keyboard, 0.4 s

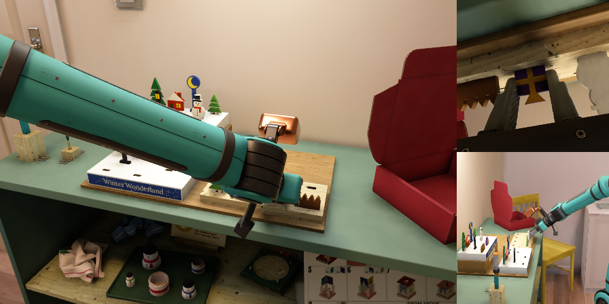R 94 406 628, 27 64 72, -94 0 35, 31. Camera 454, 0 45 90, 100 1 0

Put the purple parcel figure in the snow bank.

> a5 r38 w1 x31
